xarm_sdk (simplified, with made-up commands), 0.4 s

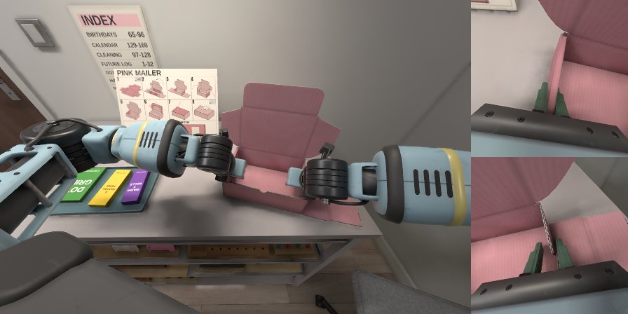R 584 -68 31, 62 3 -78, 5 -100 1, 26. L 550 158 31, 54 4 -84, 5 -100 -1, 9. Base. Camera 214 27 427, 70 24 -67, 33 -95 0
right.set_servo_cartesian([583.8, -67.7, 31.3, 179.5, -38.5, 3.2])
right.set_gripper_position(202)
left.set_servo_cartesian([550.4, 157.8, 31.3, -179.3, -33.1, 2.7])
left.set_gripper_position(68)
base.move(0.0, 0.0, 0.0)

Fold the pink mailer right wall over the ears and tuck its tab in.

right.set_servo_cartesian([570.7, -70.9, 44.7, 179.7, -36.9, 3.0])
left.set_servo_cartesian([549.6, 157.6, 26.3, -179.0, -32.4, 2.3])
left.set_gripper_position(0)
base.move(0.1, 0.0, 0.0)
